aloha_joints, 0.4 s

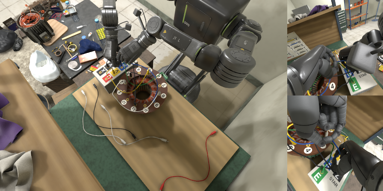R joints 88 53 -76 109 82 -63 40, 490 -135 168, -14 25 -96, 92 40 -3, 1, tips 18 34 107, 19 56 108, 7 45 63, -10 42 56, -22 41 51. L joints 116 15 -98 108 59 -67 110, 483 -98 247, 16 -37 -91, -99 0 -17, 0, tips 18 -40 107, 19 -51 108, 6 -45 63, -10 -43 56, -22 -41 51. Torso joints 262. Base. Camera 687 294 832, -23 -29 -93, -74 67 -2
[2.025, 0.268, -1.712, 1.885, 1.021, -1.172, 1.926, 0.00, 0.018, -0.040, 0.107, 0.019, -0.051, 0.108, 0.006, -0.045, 0.063, -0.010, -0.043, 0.056, -0.022, -0.041, 0.051, 1.531, 0.920, -1.322, 1.904, 1.431, -1.091, 0.690, 0.01, 0.018, 0.034, 0.107, 0.019, 0.056, 0.108, 0.007, 0.045, 0.063, -0.010, 0.042, 0.056, -0.022, 0.041, 0.051, 0.262, 0.000, 0.000, 0.000]

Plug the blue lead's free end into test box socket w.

[1.988, 0.262, -1.732, 1.896, 0.967, -1.169, 1.955, 0.00, 0.020, -0.058, 0.095, 0.022, -0.035, 0.096, 0.006, -0.044, 0.063, -0.010, -0.043, 0.056, -0.021, -0.041, 0.051, 1.514, 0.912, -1.334, 1.891, 1.418, -1.089, 0.682, 0.00, 0.020, 0.052, 0.096, 0.023, 0.039, 0.096, 0.007, 0.045, 0.063, -0.011, 0.042, 0.057, -0.021, 0.041, 0.052, 0.262, 0.000, 0.000, 0.000]
